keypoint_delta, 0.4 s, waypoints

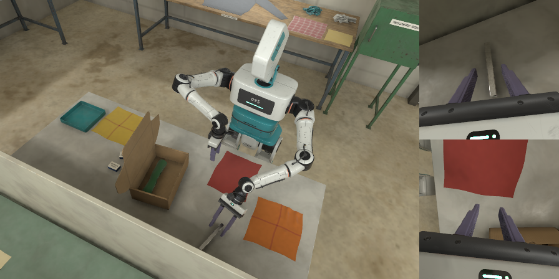R 112 1170 906, 0 100 0, -43 0 -90, 48. L 127 1271 538, -46 71 -53, -75 0 66, 60. Base. Camera 1327, 5 75 65, 100 -7 0

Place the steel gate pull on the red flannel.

L478532477500498499500498499 B500500500
